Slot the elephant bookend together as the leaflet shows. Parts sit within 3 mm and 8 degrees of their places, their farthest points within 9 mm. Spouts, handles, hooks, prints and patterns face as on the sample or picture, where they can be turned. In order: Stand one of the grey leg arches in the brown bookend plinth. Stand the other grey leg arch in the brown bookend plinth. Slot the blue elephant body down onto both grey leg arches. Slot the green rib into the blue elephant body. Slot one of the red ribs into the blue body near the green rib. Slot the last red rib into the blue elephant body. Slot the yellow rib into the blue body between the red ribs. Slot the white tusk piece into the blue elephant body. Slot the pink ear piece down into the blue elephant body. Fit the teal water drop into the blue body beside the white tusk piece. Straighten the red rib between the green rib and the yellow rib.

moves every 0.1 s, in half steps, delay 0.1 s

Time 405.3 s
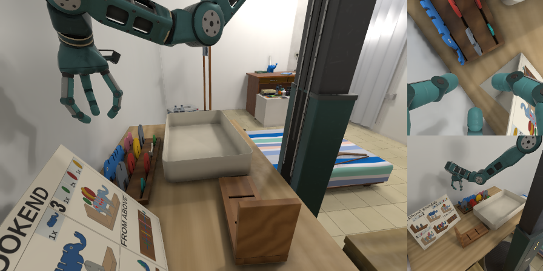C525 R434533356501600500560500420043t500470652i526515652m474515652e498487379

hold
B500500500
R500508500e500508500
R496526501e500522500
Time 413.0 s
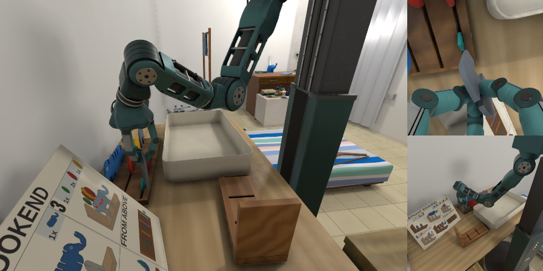C525 R465565350499600501590501456000t500494650i511507653m495503651e522533385

R601512461501452498500
R601512461499452498500
R601512461499452498500
R601512461501452498500
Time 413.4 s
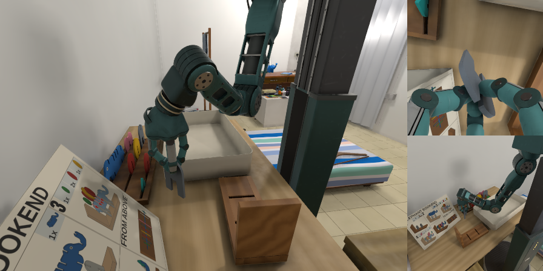C525 R486567341500600502600500491000t500494650i511507653m495503651e535538389

R601512461501452498500
R601512461499452498500
R601512461499452498500
R599512461499452498500
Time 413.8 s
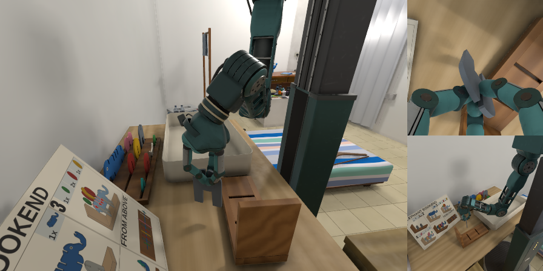C525 R505569334499600503597500522000t500494650i511507653m495503651e543540393

R592514466501458498500
R579514470501462498500
R556516479499474498500
R532516488499484498500
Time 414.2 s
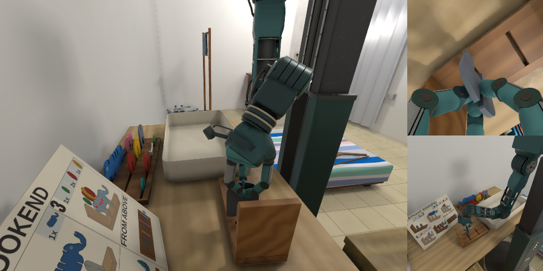C525 R525573326499600503586499552000t500494650i511507653m495503651e548541394

R513512496
hold
R500500500
hold
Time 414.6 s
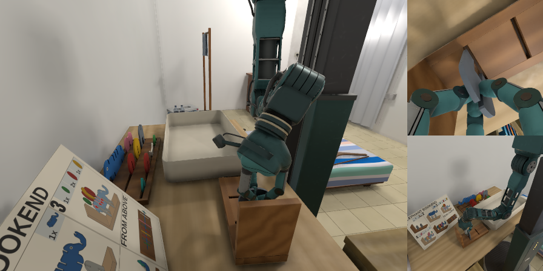C525 R527574326499600503584499554000t500494650i511507653m495503651e548541394

hold
R498496501
R496494501501500502500
R496492501501502504500
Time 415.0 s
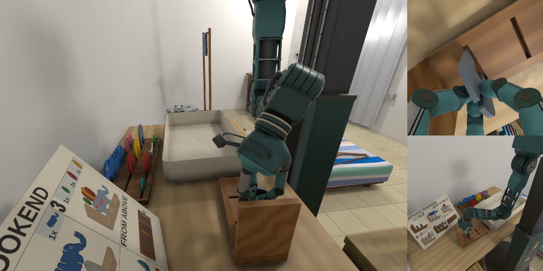C525 R527574326500600503584499554000t500494650i511507653m495503651e548541394

R498494501501502504500
R498500501
R501508502
R501516502
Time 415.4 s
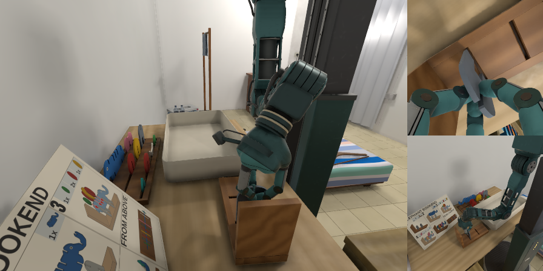C525 R526573326497600504585500553000t500494650i511507653m495503651e548541394

R500522500
R500526500
R501528502500500500500m525486479
R501518502
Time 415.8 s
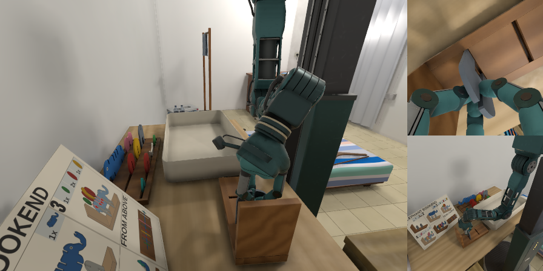C525 R526577326497600503585501553000t500494650i511507653m495503651e548541395

R501508502
R500504500
hold
hold
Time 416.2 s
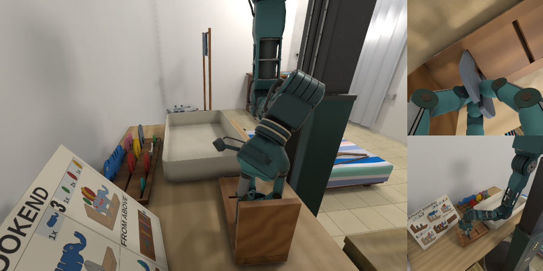C525 R526577326497600504585500553000t500494650i511507653m495503651e548541395

R501514502
R501522504
R501524504
R501518502
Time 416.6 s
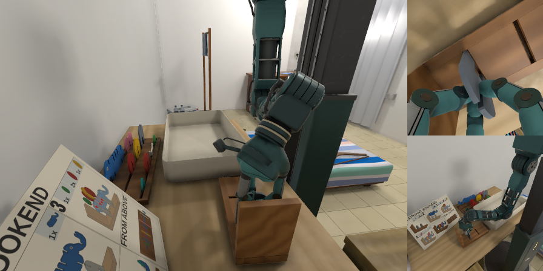C525 R526578326497600503585501553000t500494650i511507653m495503651e548541395

R500508500
R500500500
R499498498
hold
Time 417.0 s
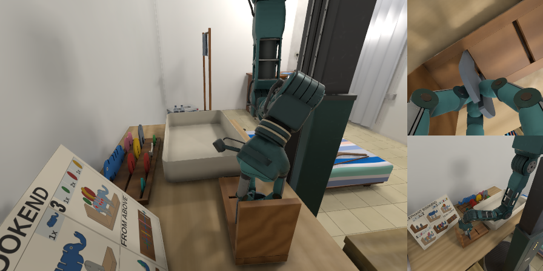C525 R526577326497600504585500553000t500494650i511507653m495503651e548541395

hold
Rt500518489i470483478m524486480
Rt500508493i480488485m515491487
Rt500490500i499499496m495503498
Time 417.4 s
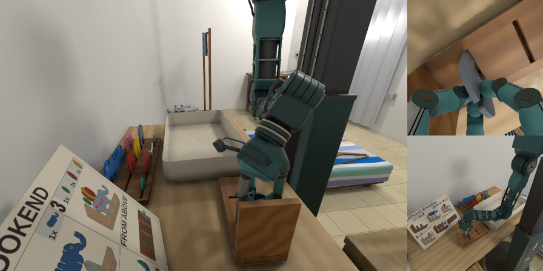C525 R526577326497600504585500553001t500494650i511507653m495503651e548541395

Rt500479502i513507499m481511501
Rt500481503i515509500m478513503
Rt500483502i516509501m479512503
Rt500493501i508505501m491505501
